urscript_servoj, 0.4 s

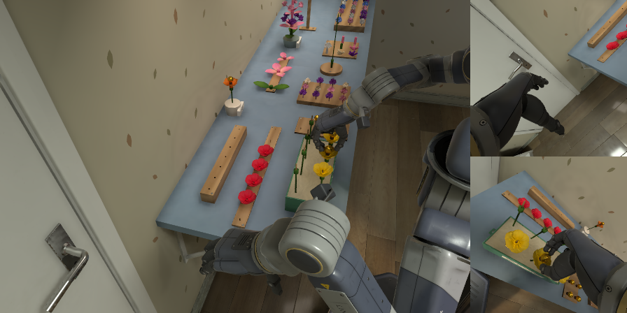R joints 50 56 -95 126 30 -90 54, 383 -104 158, -6 -6 -100, 97 25 -8, 27, tips 15 25 124, 24 68 125, 6 68 125, -10 41 65, -21 39 59. L joints 90 52 -37 119 67 -111 -4, 334 422 303, 0 0 -100, -100 0 0, 96, tips 15 12 123, 21 -106 124, 4 -106 125, -13 -107 122, -28 -104 102. Torso joints 590. Base. Camera 148 676 872, 43 -59 -69, -84 -54 -6
servoj([0.8707, 0.9734, -1.6640, 2.2063, 0.5237, -1.5641, 0.9497]) # right
rq_move(182) # right
set_thumb([0.015, 0.025, 0.124]) # right
set_index([0.024, 0.068, 0.125]) # right
set_middle([0.006, 0.068, 0.125]) # right
set_ring([-0.010, 0.041, 0.065]) # right
set_little([-0.021, 0.039, 0.059]) # right
servoj([1.5728, 0.9011, -0.6394, 2.0696, 1.1665, -1.9428, -0.0690]) # left
rq_move(0) # left
set_thumb([0.015, 0.012, 0.123]) # left
set_index([0.021, -0.106, 0.124]) # left
set_middle([0.004, -0.106, 0.125]) # left
set_ring([-0.013, -0.107, 0.122]) # left
set_little([-0.028, -0.104, 0.102]) # left
set_torso([0.590])
set_base([0.000, 0.000, 0.0000])

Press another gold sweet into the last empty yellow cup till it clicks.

servoj([0.9635, 1.0216, -1.5620, 2.2349, 0.6472, -1.5636, 0.8457]) # right
rq_move(181) # right
servoj([1.5725, 0.9018, -0.6385, 2.0705, 1.1675, -1.9437, -0.0677]) # left
